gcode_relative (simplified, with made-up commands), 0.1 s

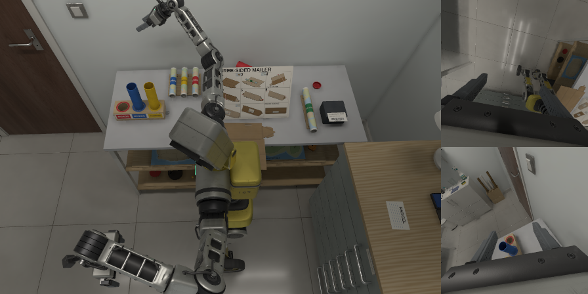R 364 -718 510, 82 -9 -57, -21 -96 -16, 74. L 328 347 553, 0 0 -100, 0 -100 0, 110. Base. Camera 32 516 1508, -1 -49 -87, -100 3 0

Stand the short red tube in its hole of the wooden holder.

T1 G91 G1 X0.2 Y-0.4 Z1.1 A0.4 B-0.1 C-0.4 S74.2
